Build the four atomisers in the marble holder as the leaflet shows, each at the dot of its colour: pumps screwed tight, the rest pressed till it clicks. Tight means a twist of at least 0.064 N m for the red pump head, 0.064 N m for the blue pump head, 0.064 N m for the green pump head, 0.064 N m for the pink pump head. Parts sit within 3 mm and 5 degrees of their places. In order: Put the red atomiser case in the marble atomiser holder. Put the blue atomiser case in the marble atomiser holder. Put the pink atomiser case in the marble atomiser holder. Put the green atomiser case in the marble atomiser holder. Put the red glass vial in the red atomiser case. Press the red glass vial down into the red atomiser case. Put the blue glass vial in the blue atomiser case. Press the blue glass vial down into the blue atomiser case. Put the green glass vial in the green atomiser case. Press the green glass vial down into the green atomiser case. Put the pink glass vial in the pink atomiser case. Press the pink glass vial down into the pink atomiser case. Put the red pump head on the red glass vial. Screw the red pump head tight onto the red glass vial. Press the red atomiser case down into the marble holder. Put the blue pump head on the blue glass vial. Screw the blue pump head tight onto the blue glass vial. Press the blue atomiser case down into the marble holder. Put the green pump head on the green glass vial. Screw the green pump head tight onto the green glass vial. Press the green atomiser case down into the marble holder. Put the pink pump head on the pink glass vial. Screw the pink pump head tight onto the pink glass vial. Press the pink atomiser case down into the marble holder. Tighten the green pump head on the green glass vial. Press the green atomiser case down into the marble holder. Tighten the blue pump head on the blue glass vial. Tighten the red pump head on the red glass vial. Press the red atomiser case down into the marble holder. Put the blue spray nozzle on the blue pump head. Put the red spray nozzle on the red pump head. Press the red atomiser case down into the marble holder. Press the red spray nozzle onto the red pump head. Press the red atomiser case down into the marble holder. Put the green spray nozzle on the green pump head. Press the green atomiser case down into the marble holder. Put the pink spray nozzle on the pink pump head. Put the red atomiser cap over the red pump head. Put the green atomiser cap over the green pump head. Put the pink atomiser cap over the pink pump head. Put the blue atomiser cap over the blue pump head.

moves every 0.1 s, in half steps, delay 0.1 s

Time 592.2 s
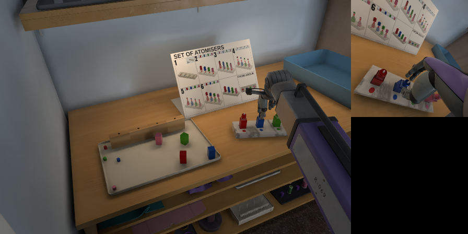C534 R579642458500600500520500598028t515526622i523569623m507569622r491531578l482532570e578595405

R501498498500462500500
R500498500500458500500
R500498500499458502500
R501498498499458502500
R501500498499458502500
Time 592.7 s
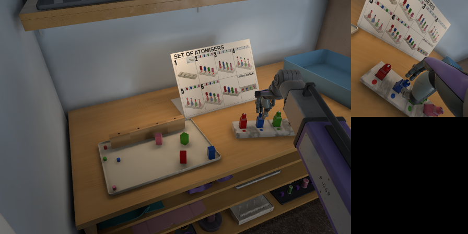C534 R579641458500600500490500600028t515526622i523569623m507569622r491531578l482532570e585594405

R501498498502464501500
R500498500502474501500
R501498498500486500500
hold
hold
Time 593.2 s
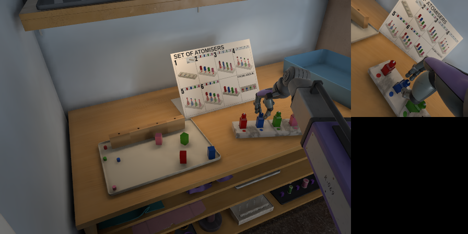C534 R579642457500600500465500594028t515526622i523569623m507569622r491531578l482532570e590594408

hold
Rt500504500i500499500m500498500
Rt500505500i500497500m500496500
Rt500505500
Rt500505500i500497500m500496500
Rt500504500i500497500m500496500
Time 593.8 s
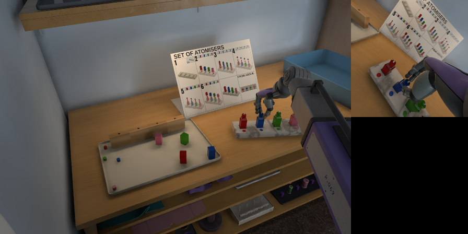C534 R579642457500600500465500594020t515531622i523567623m507565622r491531578l482532570e591594408

Rt500504500i500497500m500496500
Rt500504500i500497500m500496500
Rt500499500i500497500m500496501
Ri500497500m500500501
Ri500496500m500501500
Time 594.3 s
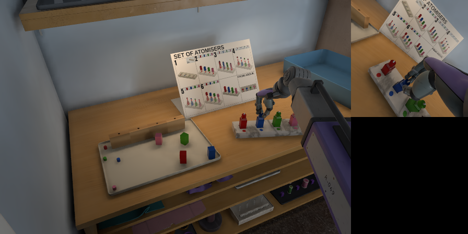C534 R579641457500600500465500594013t515534622i523563623m507561623r491531578l482532570e591594408

Rt500502499i501500500m500498499
Rt501513496i499495499m499492497r500500497l500500499
Rt502521492i498491498m499488495r500499496l501499496
Rt502516494i498492498m499491496r500499496
Rt503518493i499491498m500491496r500499496l502499496
Rt503519492r500499496l501500496
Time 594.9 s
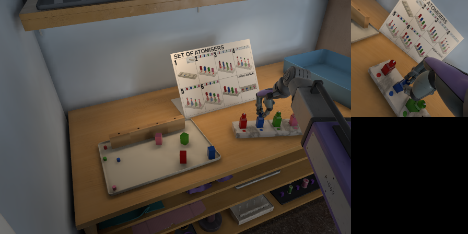C534 R579642457500600500465500594010t514535622i523561623m506558622r491530575l483531566e591594408

Rr500499496l501500496
Rm499491496r500499496l501499496
Rr500499496l501500496
Rr500499496l500500496
R500498500500502500500r500499496
R500498500500508500500r500500496l500500498
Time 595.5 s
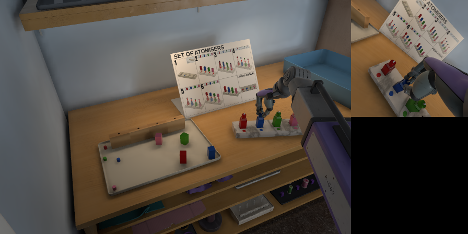C534 R579642457500600500465500594009t514535621i524560622m506558623r492529570l484531560e591594408

R498498499500516500500
R498498499500524500500r500500497
R500498500500532500500
R500498500500538500500t505519492r500500497
R500498500500540500500t506520492i498491498m499490496
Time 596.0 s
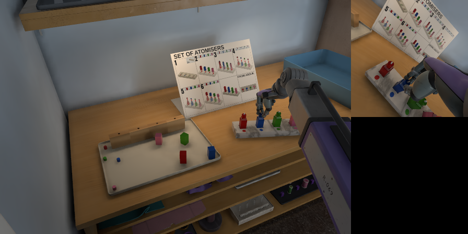C534 R579642457500600500479500598009t513535621i524560622m506558623r492528566l483531556e588594406

R498498499500540500500t507523490i497490497m499489495
R498498499501540498500t507525488i497488496m500488494
R501498498501536498500t507526488i497487496m500488494
R501500498501530498500
R501500498500522500500
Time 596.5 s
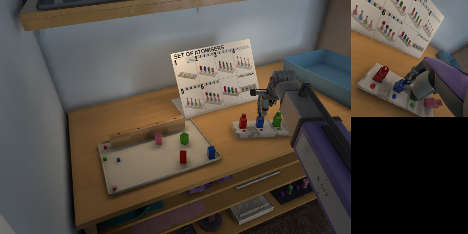C534 R579642457500600500511500599008t512536621i524560622m506557622r492528565l483531556e580594404

R500498500500516500500t510525488
hold
R501498498500498500500
hold
hold
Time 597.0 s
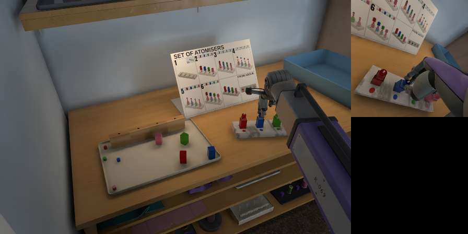C534 R579642457500600500522500598007t511537621i524560622m505557622r492528565l483531556e578594404

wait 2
Rt509520491i498489497m500490496
Rt504508497i499496499m500496498r500500499
Rt500499500i500501500m500501500r500500499l500500499
R500500500r499500500l500500499
Rm500501500r499500500l500500501
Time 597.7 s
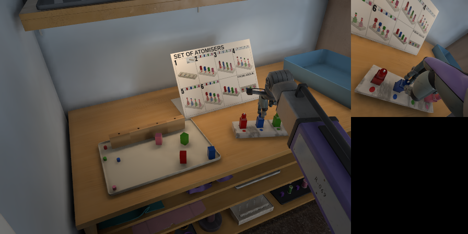C534 R579641457500600500520500598009t511535621i524561623m505558623r492528565l483531556e578594404

Rt501500500i500501500m500501500r500501500l500500501
Rt501498500i500503501m500503500r501500500
Rt502494500i499507500m500507500r500500503l500500504
Rt503489500i500509500m500510500r500501505
Rt502489500i500510500m501511500r500501506l500500506
Rt502492500i500507499m501508500l500501509
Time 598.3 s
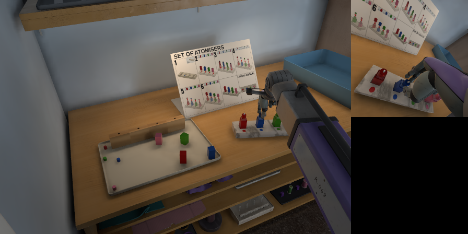C534 R579642457500600500521500598023t513529622i524568624m505566623r492529568l483531559e578595404

Ri500503499r499502507l499501507
Ri500500499m500502500r499502506
Rr500501503l500501502
Rr500501502l500501504
R500500500500492500500r500500501
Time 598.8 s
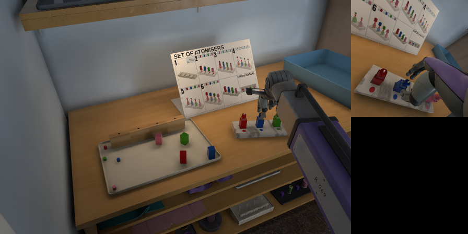C534 R579642457500600500521500598038t515521622i524574623m506574623r491531577l482532567e578595404

R500506500500482500500l500500503
R500514500500474500500
R500520500500470500500
R499524502502474501500
R499526502502482501500
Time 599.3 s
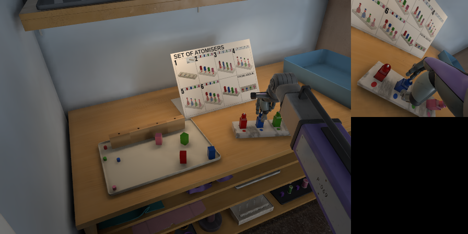C534 R579644458500600500505500600038t515521622i524574623m506574623r491531578l482532570e581597405

R500520500500490500500
hold
hold
hold
R501478498t500503500i500497500m500497500
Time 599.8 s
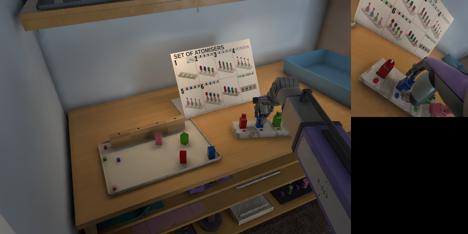C534 R579648458500600500497500600038t515521622i524574623m506574623r491531578l482532570e583600405

R500456500t500504500i500496500m500495500
R496430499500496500500t500504500i500496500
R488420499500492500500i500499500m500499500
R465434498500480500500t501511497i499494499m500495498r500499497l501500498
R442464498500470500500t500501500i500499500m500499500r500500499l500500501
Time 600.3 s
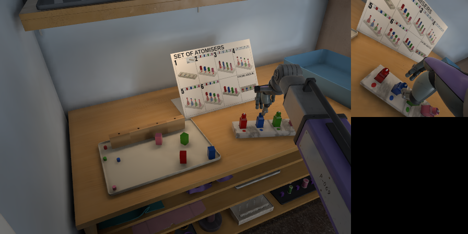C534 R578635458500600500493500600030t515525622i524570623m506569623r491531578l482532570e583591405

R430492498499464502500t500504499i500497499m500497499r500500499l500500501
R430502498499464502500t501510497i500495499m500494498r500499496l501499498
R449510497499472502500t500497501i500501500m500502500r500500501l500500501
R465512498499480502500i500503501m500504501r500500501
R484510497m500505502
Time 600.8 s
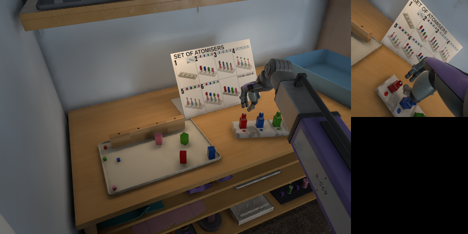C534 R563634457500600500467500595019t516532620i523566622m506566621r491531577l482531569e577588407

R494504498500496500500
hold
hold
R502510501502500501500
R502520501
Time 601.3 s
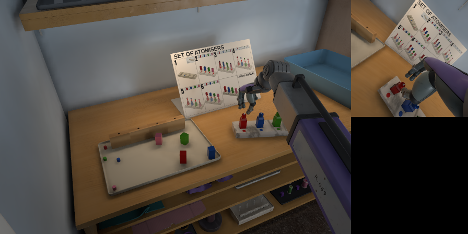C534 R562635457500600500465500593028t515526622i524569623m506569623r491531578l482532570e576589408

R501526498
R501524498
R501518498
R500514500
hold
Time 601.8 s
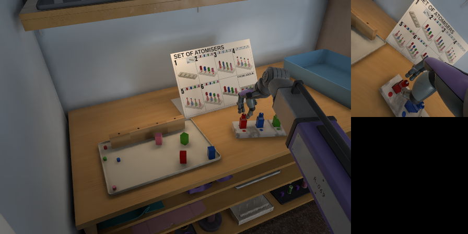C534 R562641457500600500464500593028t515526622i524569623m506569623r491531578l482532570e576593407

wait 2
Rt500502500i500498500m500498500
Rt500505500i500495500m500495500
R501500498i500495500
Rt500504500i500494500m500495500
Rt500504500i500494499m500495500
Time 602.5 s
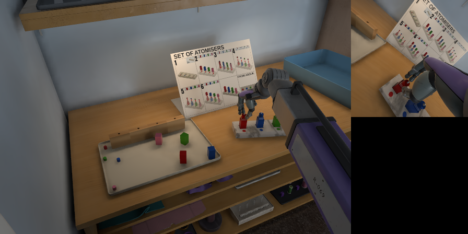C534 R562641457500600500464500593022t515529622i524566623m506566623r491531578l482532570e576594408

Ri500495499m500495500
Rt500504500i500496499m500495500
Rt500503499i500501500m500499499r500500499
Rt501511496i499497499m500496498r500499497l501500498
Rt502518493i498493498m500493496r500499496l502499496
Rt502518493i498491498m499492496r500499496
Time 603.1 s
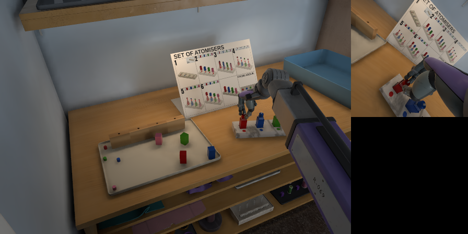C534 R562642457500600500464500593012t516533622i524561622m506560622r491531578l482532570e576595407

Ri499490498m499491496r500499496l502500496
Rt501517493r500499496l502500496
Rm500492497r500499496l501499496
Rt501518493r500499496l501499496
Ri498492498r500499496l500499496
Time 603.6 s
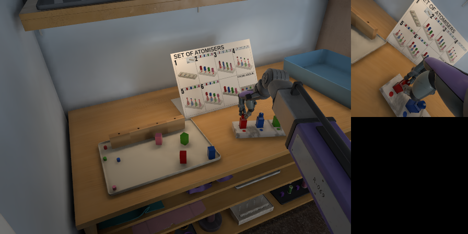C534 R562642457500600500464500593009t516534621i524559622m506558622r492530573l484531564e576595407

Rt502519492r500499496
R500498500500506500500r500499496l500500498
R500498500500512500500t502520491i498491497m500492496r500500496l500501499
R500498500500520500500t502521491r500500496l500501499
R500498500500526500500t502522490i498490497m499491496l500501499
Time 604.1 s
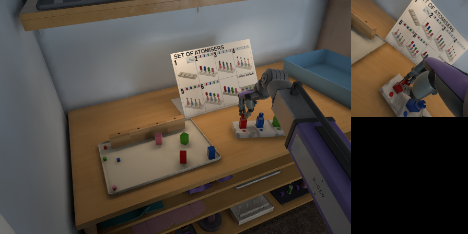C534 R562642457500600500467500594009t515534622i524559622m506558622r492528568l483530558e575595407

R500498500500534500500t503524489i498488497m499489495r500500497
R500498500500540500500t504525488i497487496m499488494
R501498498500542500500t503516493i497489497m500492496r500501497
R501498498500542500500t504518492i497489497m500491496
R501498498501538498500t505516493i498490497m500492496l501500500
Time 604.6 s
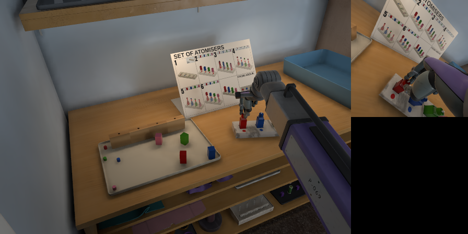C534 R562642457499600500496500600008t513536621i524560622m506558622r492528565l483531557e569595405

R501498498501532498500i499492497
R501498498500526500500t507517493i498493498
R500500500500518500500t508520491i498491497m499490495
R500498500500512500500t509522490i497489496m499488494
Rt510525488i497488496m499487494
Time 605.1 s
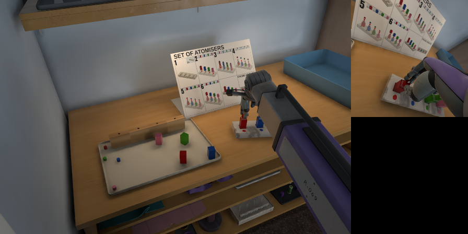C534 R562641457499600501519499598009t511536621i524559622m506559622r492529564l483531556e564594404

R500498500500498500500
Rt511525488
hold
hold
hold
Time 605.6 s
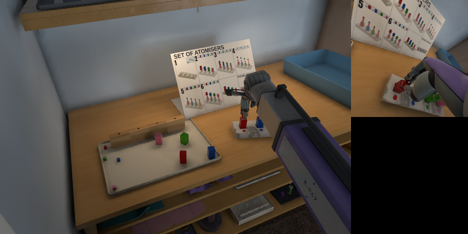C534 R562641457500600501521499598008t511536621i523559622m506559622r492529564l483531556e563594404

Rt508518493i499491497m500491496r500500499l500500501
Rt503505498i500497499m500497499r500500499l500500501
Rt500499500i500501500m500501500r499500500l501500500
Rr499500500l501500500
R501500498i499501500m500501500r500500499
Rt501500500i499501500m500501500r500500499
Rt501497500i500503500m500504500
Rt502492500i500509500m500508500r500500503l500501504
Rt503488500i500514500m500511500r500501507l500500505
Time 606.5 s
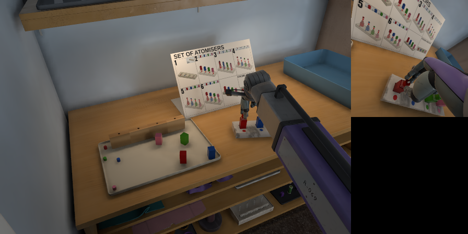C534 R562641457499600501521499598014t511532621i523562622m506561622r492529564l483531556e563595404

Rt503490501i500512501m500510501r499501505l499500507
Ri500506501r499502509l500501510
Ri501500500m500503500l500501508
R500498500500498500500t501500500r500501506l500501504
R500502500500492500500r500501503l500501502
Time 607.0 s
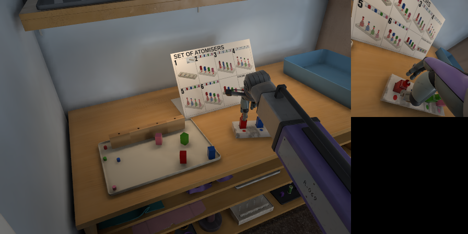C534 R562641457500600501521499598039t515520622i523575623m506574623r491531575l482532566e563595404

R500508500500482500500l500501502
R501518498500474500500l500500503
R502524499500472500500
R500526500500478500500
R500524500500486500500
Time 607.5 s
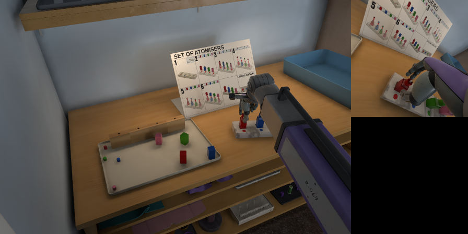C534 R562644457500600500509500600038t515521622i524574623m506574623r491532578l482532570e567597404

R500516500
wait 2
Ri500501500
Rt500504500i500498500m500497500
Rt500505500i500497500m500495500
hold
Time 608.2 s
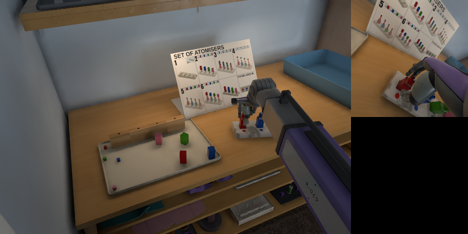C534 R562648458500600500500500600037t515522622i524574623m506574623r491532578l482532570e568600405

Rt500504500i500498500m500495500
Rt500504500i500497500m500496500
Rm500495500
Rt500504500m500495500
Rt500504500i500497500m500495500
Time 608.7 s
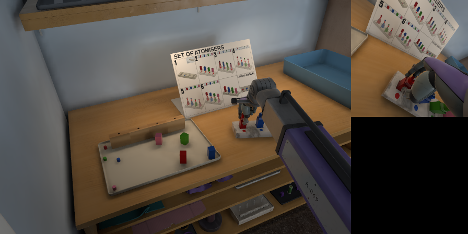C534 R562648458500600500500500600026t515528622i524570623m506567623r491532578l482532570e568600405

Rt500499500m501500500
hold
Ri500497500
hold
Ri500497500
Ri500497500
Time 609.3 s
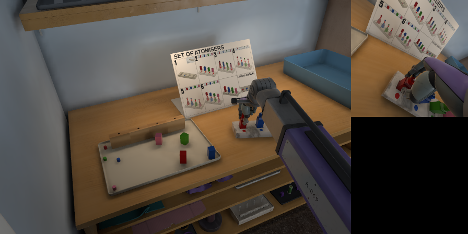C534 R562648458500600500500500600023t515527622i524565623m507565623r491532578l482532570e568600405

Rt500506499i499500500m499497499
Rt501515496i499496499m499493498r500499496l501500498
Rt502523492i498491498m499489496l502499496
Rt502523491i498488497m499488495r500499496
Rt502523491i498487496m499487494r500499496l502499496
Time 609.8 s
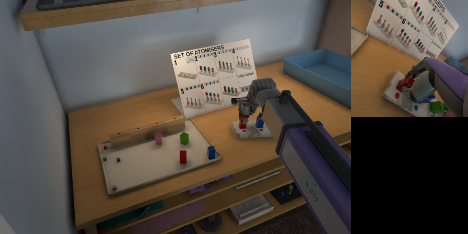C534 R562648458500600500500500600020t515529622i524565623m506564623r492531577l482532569e568600405

Ri498487496m500486494r500499496l501499496
Rm500487495r500499496l501499496
Rr500499496l501499496
Ri499488497r500499496l501500497
hold
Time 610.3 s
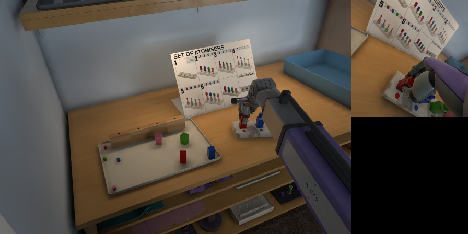C534 R562648458500600500500500600019t515530622i523563622m506563623r492530572l484530562e568600405

R501496498501498498500r500499496l500501498
R499494498501496498500
R499494498r500500496l500501499
Rr500500496l500501499
hold
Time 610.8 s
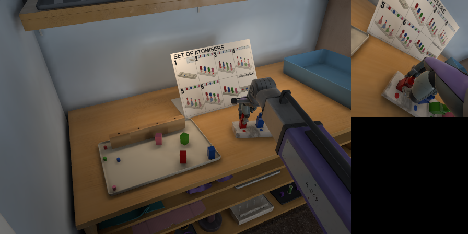C534 R562648457501600501498499600019t515530622i524563623m506563623r492528567l483530558e568600404

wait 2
R501500498
R500502500
R500504500
R500506500
R501506498
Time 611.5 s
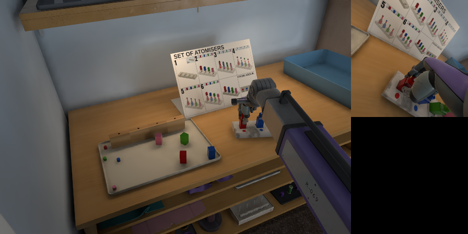C534 R562648458501600501498499600019t515530622i524563623m506563623r492528565l483531557e568600405

R501508498
R501510498
R501512498
R500514500
R500516500
R500518500
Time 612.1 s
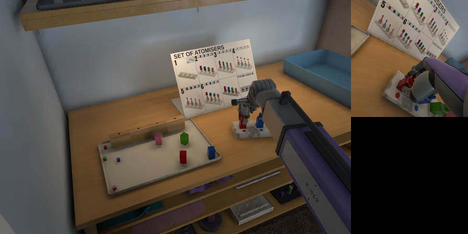C534 R562649458501600501498499600018t515530622i524563623m506563623r492528565l483531557e568601404

R501518498
R500500500500500500500
hold
hold
hold
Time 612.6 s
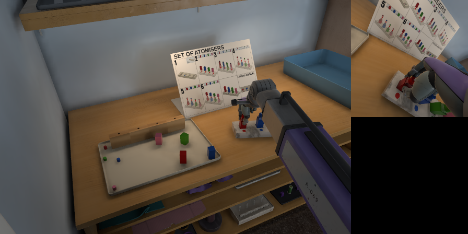C534 R562649458501600501498499600019t515530622i524563623m506563623r492528565l483531557e568601404

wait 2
Rt502515495i499493498m500492497
Rt500503500i500499500m500499500r500500499
Rt500499500i500501500m500501500r500500501
Rr499500500
Rt500500499i500501500m500501500r500500499
R501500498t500500499i500501500m500501500r500500499
Rt500497500i500504500m500504500
Rt500493500i500507500m500508500r500500503l499501504
Rt500494501r500499505l500500508
Rt500497500r499502509l500499508
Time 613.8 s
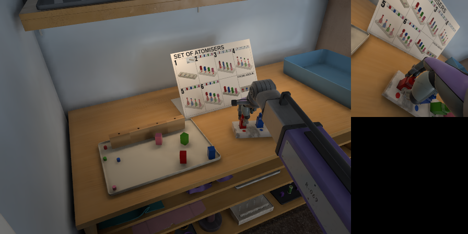C534 R562649457501600501498499600029t515525622i524569623m506569623r492528566l483531558e568601404

Rl500500508
Rr499501504l500502504
R500490500r500501503l500502504
R500468500r500501503
R497440497
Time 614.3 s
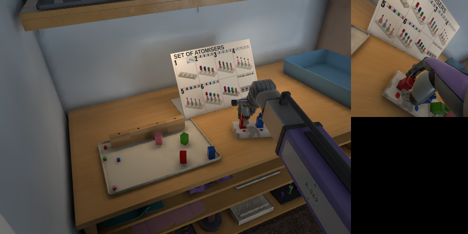C534 R562649458501600501498499600036t515522622i524573623m506573623r491530575l482532567e568601404

R487414494
R466410488l500500501
R431430480l500500501
R400458471
R385478466l500500501
